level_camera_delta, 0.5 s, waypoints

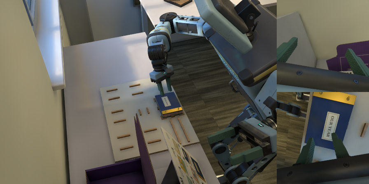R 60 996 1115, 17 96 -24, -78 -1 -62, 40. L 161 608 458, -95 8 -30, -24 44 87, 110. Base. Camera 1855, -5 66 75, 100 8 0

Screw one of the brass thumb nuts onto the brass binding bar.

R477508590524455525500 L500500500500500500500 B500500500
